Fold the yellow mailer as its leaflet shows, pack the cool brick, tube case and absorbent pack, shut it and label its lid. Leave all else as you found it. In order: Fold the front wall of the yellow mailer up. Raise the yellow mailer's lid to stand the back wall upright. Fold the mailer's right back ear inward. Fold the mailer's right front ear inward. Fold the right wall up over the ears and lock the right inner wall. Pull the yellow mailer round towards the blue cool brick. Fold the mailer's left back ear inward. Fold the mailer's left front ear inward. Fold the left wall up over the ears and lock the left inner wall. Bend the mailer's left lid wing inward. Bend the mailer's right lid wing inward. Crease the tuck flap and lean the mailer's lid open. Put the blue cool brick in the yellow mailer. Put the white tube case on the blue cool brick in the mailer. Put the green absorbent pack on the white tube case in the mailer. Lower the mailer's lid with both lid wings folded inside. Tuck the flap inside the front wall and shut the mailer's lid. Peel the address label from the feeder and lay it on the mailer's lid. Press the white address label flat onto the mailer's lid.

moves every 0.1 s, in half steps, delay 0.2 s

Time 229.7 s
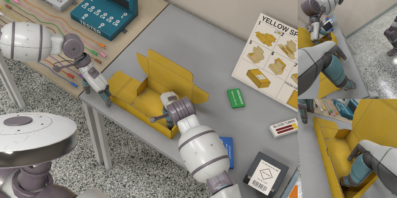C557 R517867463500600501486499599044t522514653i522602655m509554592e567823332 L450862483500600500420500559061t521498653i522387655m509445593e326773482

L584516537i499500500
Ri500505501 L593516506502500502500m500501500
L586508472e571502520
L569504448e552496514
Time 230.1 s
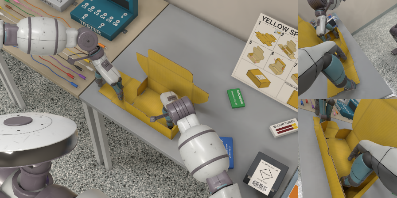C557 R517867463500600500486500599045t521513653i521603654m509554592e567823333 L465864493500600499420501560061t521498653i522388655m509445593e345777489

L543502436e529494507
L523506435i499498499e514496503
Rt504506501 L510504457
hold
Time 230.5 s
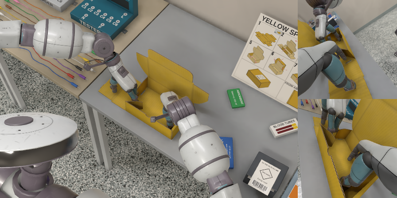C557 R517867463500600501486499599045t522514653i522602654m509554592e567823333 L477864484499600500420499560060t521498653i521388655m509446593e352776491

L502502498i501499500
Ri499505501 L502504502
hold
Li501500500
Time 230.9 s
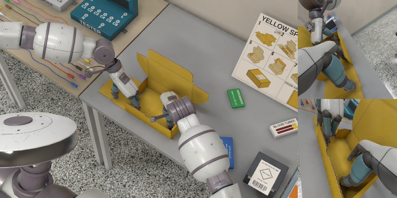C557 R517867463500600500486500599044t522514654i521602654m509554592e567823333 L478864478499600500420500559061t521498653i520386654m509446593e353775491

hold
Ri500506500 L501504515t500498500i501504500
Rt504506500 L494504544t500494500i501507500
L484502572t500491500i500510499
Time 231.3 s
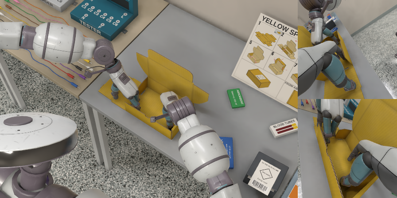C557 R517867463500600501486499599044t521514654i521602655m509554592e567823333 L478864478499600500420500559060t521497653i521387654m509446593e352776491

L460496587498500498500t501491497i501511493e467500493
Rt504505500i500506499 L443490590497500495500t501490490i502510487e452500487
L439486597493500492500t502489484i503509483e448506484
L446494597492500490500t502491484i503508488e464512488
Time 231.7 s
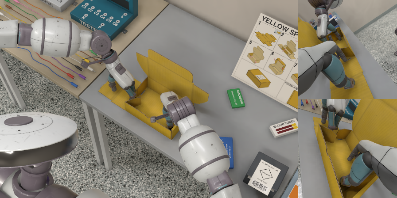C557 R517867463500600501486499599044t522514653i521602655m509554592e567823333 L471863493501600499420501560041t522485650i522402647m509446593e346776490

Rt504505500 L458522579i501504494e483514494
L474540554497500497500t500495495i500504499
Ri500505500 L488534526t500498498i500501500
Lt500501500
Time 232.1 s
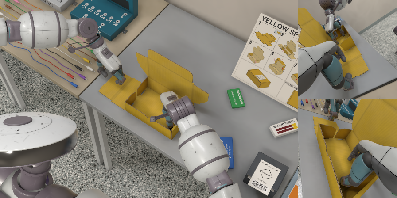C557 R517867463500600500486500599044t522514653i521603654m509554592e567823333 L461865508506600495420508560027t524476634i525410635m509446593e342779488

L503504505t500499500i500501500
Ri499505501 L503504505t500501501
Lt500497500i500505499m500500498
Lt500498499i500501500m500499500
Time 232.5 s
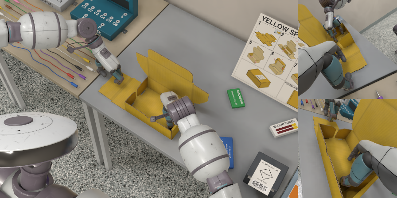C557 R517867463500600500486500599044t522514653i521603654m509554592e567823333 L461866509506600495420508559026t524475634i525411635m509446593e342780488

L503506505i500499500
L505508507m500500501
L504510509
L505510507
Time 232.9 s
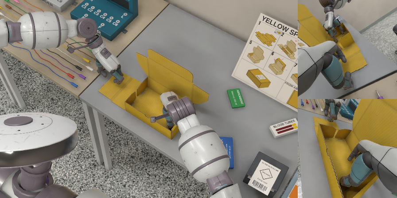C557 R517867463500600501485499599044t521514653i521602655m509554592e567823333 L461866509506600495420508559024t524473633i525412635m509445593e342780488

hold
hold
hold
Ri500505500 L502520500
L502536498
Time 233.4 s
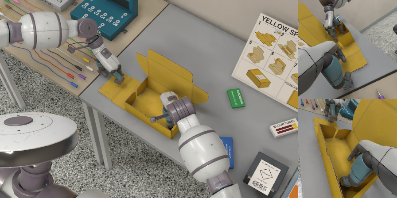C557 R517867463500600501485499599044t521514653i521602655m509554592e567823333 L461867509506600495420508559024t524473633i525411635m509446593e342780488

L502538498500502500500
L504526501
L506514499500500500500
L511512498
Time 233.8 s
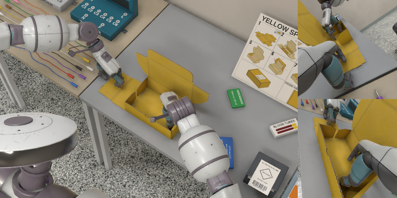C557 R517867463500600501486499599044t522514653i521602654m509554592e567823333 L461872508506600495420508560023t524473633i525412635m509446593e343783488

L513512495t500500501
L516510493
L514510493
L516510491t500499501
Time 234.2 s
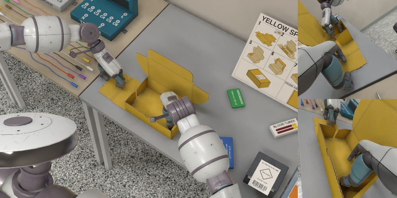C557 R517867463500600501486499599044t521514653i521602654m509554592e567823333 L463872508506600496420507560024t524473633i525412635m509446593e344783488

Rt504506501
Lt501497499e508498502
Ri501505501 Lt501495499
hold
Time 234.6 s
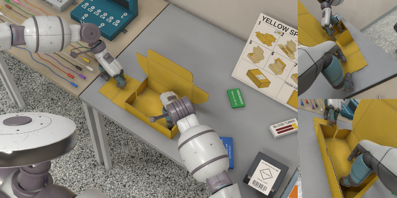C557 R517867463500600500486500599044t521514653i521602654m509554592e567823333 L463871507506600496420507560026t524476635i525411635m509446593e344782488

L512514494t500494498
L512506494t500493498
Rt504506500 L512494494t500492498
Ri501506500 L514478493t500491497
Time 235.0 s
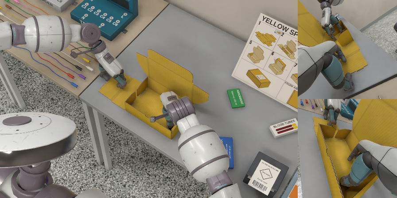C557 R517867463500600501486500599044t521514654i521602655m509554592e567823333 L463871507506600496420507560027t524476635i525411635m509446593e345782488

L521460490t501490496
L531452482t501489495
L543450471t500488495e513478507
L553456465t500488495e521478509
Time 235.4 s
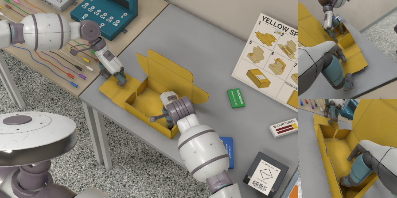C557 R517867464500600500486500599045t521513654i521603655m509554592e567823333 L465864506506600496420507559027t524476635i525411635m509446593e344780488

Rt501505500i500498500 L558468460t500488496e530482511
Rt500508500i501491500m500500498 L539472470498496502500
Rt501514499i502484499m500499496 L504466493495488503500t501494500
Rt501517498i502481499 L470460514493476503500t501502502
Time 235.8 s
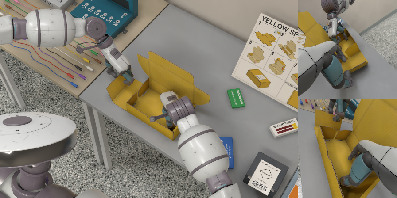C557 R517867463500600500486500599046t521514653i521606655m509554592e567823333 L474855499506600496420507559016t524465629i525411635m509446593e348775490

Rt501517498i502483499m500500496 L460470516493466503500t500507503
Rt500514499m500500496 L459486511491462504500t500508503
Rt501508500i502491500m500500496 L463494508491462504500e441482479
Rt501503500i501496500m500500496 L463496510491462504500t500503501e445478480
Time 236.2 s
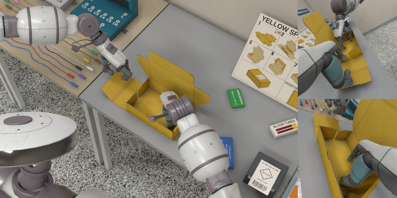C557 R517867464500600501486499599037t521519652i521599654m509554587e567823333 L466848500505600493409507541020t524470632i525411635m509446593e337771487

Rt501500501i501499501m500500496 L463494510491460504500
Rt500499501i500500501m500501498 L461496510491460502500
Rt500498501i500501501m500501500 L461492510491462502500
Rt500497500i500502500m500501503 L461494510491462502500
